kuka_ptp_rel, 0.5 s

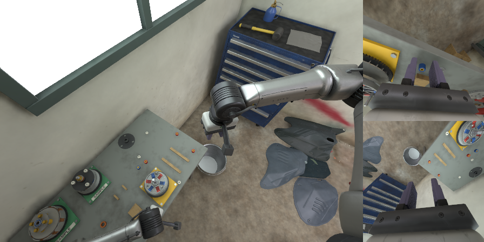R joints 99 56 -106 129 -92 80 -98, 400 -230 348, 0 0 -100, 16 99 1, 35. L joints 38 30 -99 114 28 -87 138, 262 91 29, 10 10 -99, -70 71 0, 30. Torso joints 491. Base. Head -24 59. Camera 222 -28 825, 47 -21 -85, -41 -91 0

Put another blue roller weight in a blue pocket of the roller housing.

R: PTP_REL {A1 0.06, A2 -0.01, A3 0.03, A4 -0.01, A5 0.07, A6 0.03, A7 -0.01}
L: PTP_REL {A1 0.18, A2 -0.58, A3 -0.99, A4 -2.02, A5 0.31, A6 1.48, A7 0.02}
L: GRIP(15.0)
